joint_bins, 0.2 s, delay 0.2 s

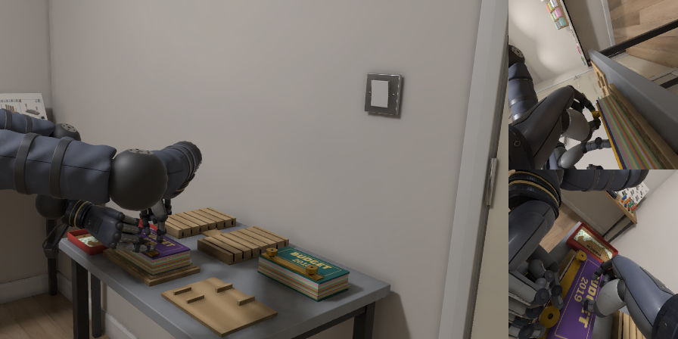R joints 82 33 -90 89 111 -60 -51, 509 -37 69, 1 0 -100, -16 99 0, 25, tips 15 19 124, 15 74 125, 7 43 75, -10 40 66, -21 39 59. L joints 75 16 -111 119 -15 -63 21, 468 -106 72, 94 -7 -34, 8 100 0, 3, tips 16 -39 122, 14 -70 124, 6 -44 64, -10 -41 57, -22 -41 52. Torso joints 608. Base. Camera 103 -1150 482, 50 84 -21, 86 -51 4

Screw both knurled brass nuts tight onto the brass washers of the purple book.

127 128 128 127 128 128 127 66 128 128 128 128 128 128 128 128 128 128 128 128 128 128 128 133 136 125 125 121 157 132 0 127 129 128 128 128 127 128 128 128 128 127 127 128 128 128 129 128 128 128
